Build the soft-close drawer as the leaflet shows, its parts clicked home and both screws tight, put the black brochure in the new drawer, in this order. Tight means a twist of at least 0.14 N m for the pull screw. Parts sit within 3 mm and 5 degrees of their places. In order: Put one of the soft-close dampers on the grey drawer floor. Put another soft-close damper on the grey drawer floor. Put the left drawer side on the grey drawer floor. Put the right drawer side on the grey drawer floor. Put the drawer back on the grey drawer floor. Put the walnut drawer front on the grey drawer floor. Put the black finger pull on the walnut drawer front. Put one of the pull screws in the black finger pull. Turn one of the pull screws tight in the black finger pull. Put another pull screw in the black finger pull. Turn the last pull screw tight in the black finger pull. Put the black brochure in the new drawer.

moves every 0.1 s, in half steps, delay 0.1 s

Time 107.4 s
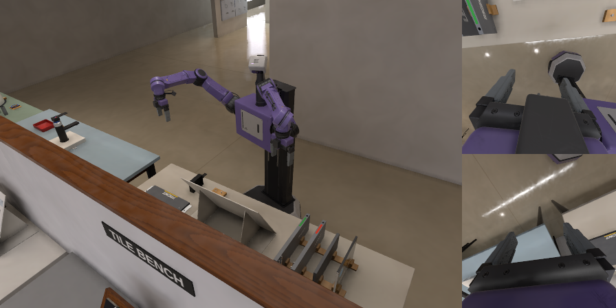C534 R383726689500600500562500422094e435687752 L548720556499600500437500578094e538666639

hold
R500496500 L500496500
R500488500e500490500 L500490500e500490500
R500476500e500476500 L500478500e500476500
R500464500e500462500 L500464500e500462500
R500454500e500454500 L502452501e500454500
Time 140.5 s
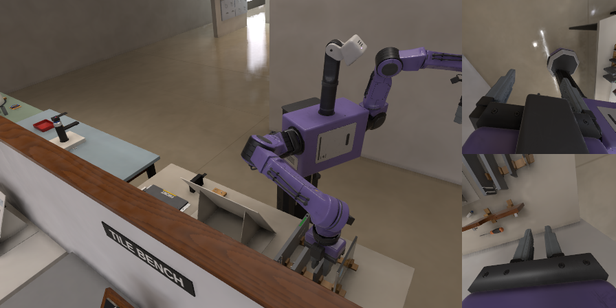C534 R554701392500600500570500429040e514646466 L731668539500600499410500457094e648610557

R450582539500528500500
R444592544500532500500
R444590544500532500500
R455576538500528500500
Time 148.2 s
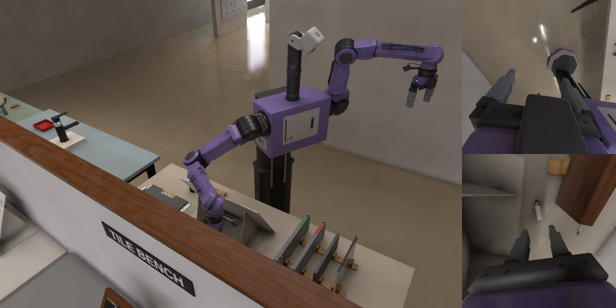C534 R473761472500600500477500403040e447714552 L700668578500600499410500457094e618610596

hold
hold
hold
Re488478500
Re478456498
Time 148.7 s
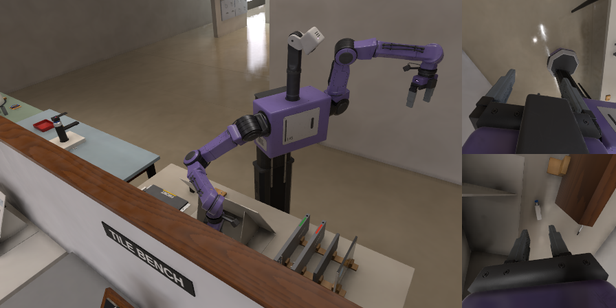C534 R473761472500600500477500403040e447714552 L700668578500600499410500457094e618610596

Re474440494
Re476438493
R500498500e477434492
R500498500e482438492
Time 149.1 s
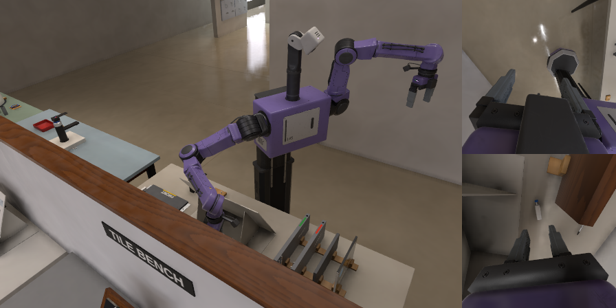C534 R473761472499600500477500403040e442703550 L700668578500600500410500457094e618610596

Re485440490
Re490446490
Re491444489
Re494448489
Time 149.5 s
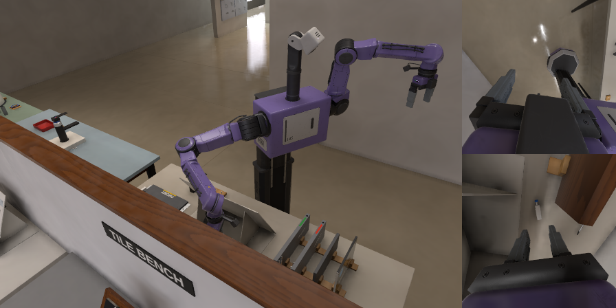C534 R473761472500600500477500403040e440692548 L700668578500600499410500457094e618610596

Re496452489
Re497456490
Re499460489
Re499462489
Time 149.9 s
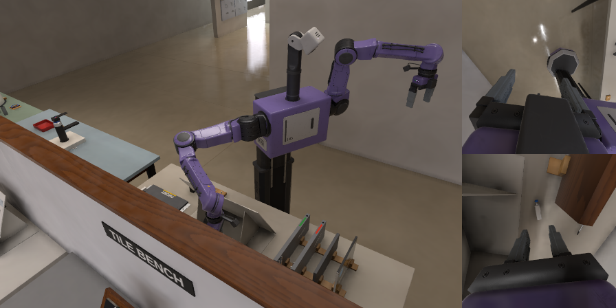C534 R473761472500600500477500403040e440684546 L700668578500600500410500457094e618611596

Re501470490
hold
hold
hold
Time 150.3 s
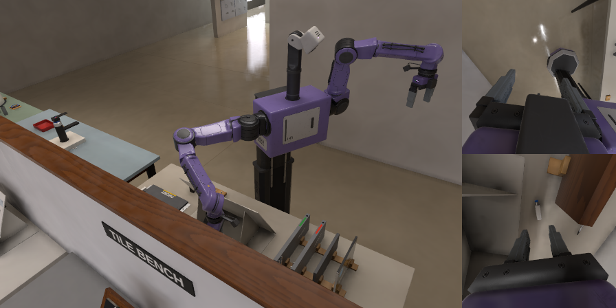C534 R473761472500600500477500403040e440680545 L700668578500600499410500457094e618610596

hold
R498518501
R498536501
R500552500
R500556500500502500500
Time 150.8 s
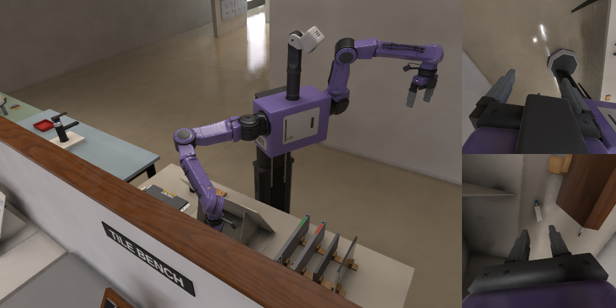C534 R473766472500600500477500403040e440681544 L700668578500600499410500457094e618610596

R500558500
R498556501
R500552500
R498546501
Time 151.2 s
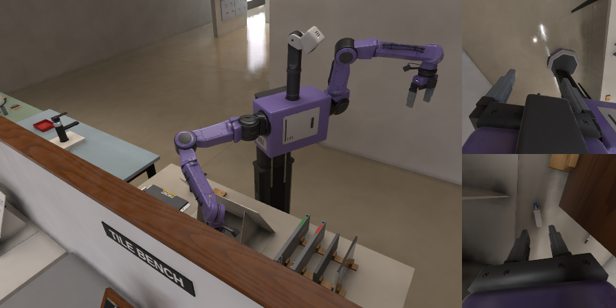C534 R473776472500600500476500403040e442682539 L700668578500600499410500457094e618610596

R500530500
hold
hold
hold
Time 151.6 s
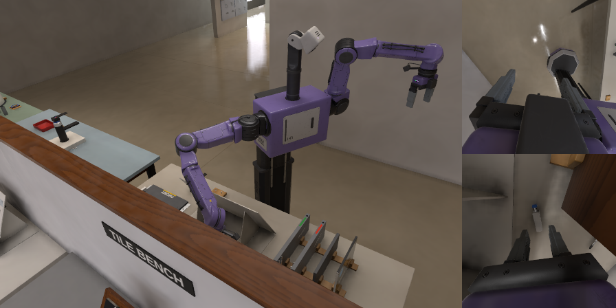C534 R473780472500600500476500403040e443682538 L700668578500600499410500457094e618610596

hold
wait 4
R500514500
R500526500499502498500
R498534501
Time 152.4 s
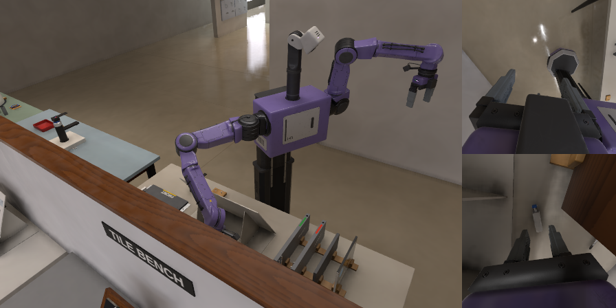C534 R473782472500600500476500403040e443682537 L700668578500600499410500457094e618610596

R498530501
R500520500500500500500
hold
hold
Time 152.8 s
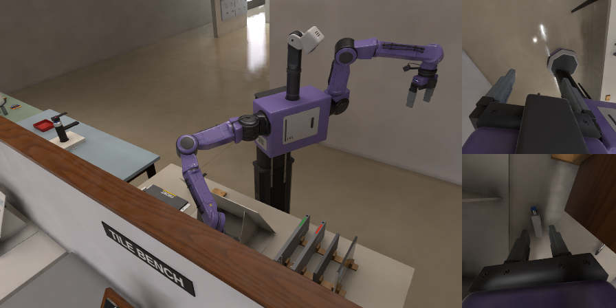C534 R473786472500600500476500403040e444683535 L700668578500600499410500457094e618610596

R501500502500500500460
hold
hold
hold
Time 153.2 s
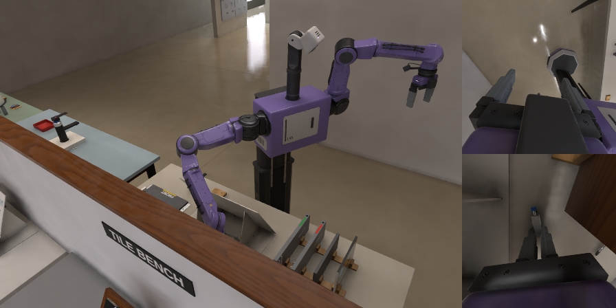C534 R473786472500600500476500403013e444683535 L700668578500600499410500457094e618610596

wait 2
R500476500
R498450501500502500500
R497426499500504500500
R495420503500508500500
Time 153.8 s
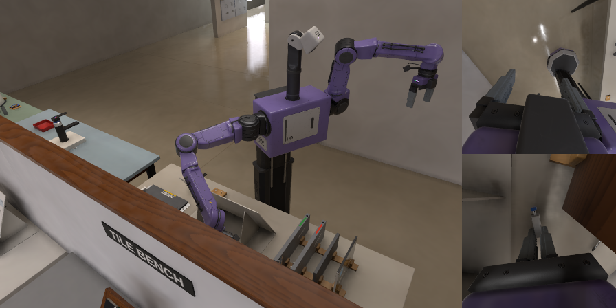C534 R472779472500600499474500403013e442682539 L700668578500600500410500457094e618610596

R488432507500510500500e487488535 Le500502500
R477452513500514500500
R452474524503522501500
R429488532503530501500
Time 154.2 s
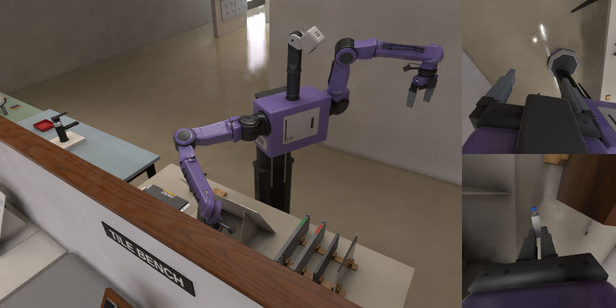C534 R468769474500600499466500406013e440680546 L701668578500600500410500457094e618610596

R410496540500540500500
R408500540500544500500
R425500521500546500500
R451500498501546502500
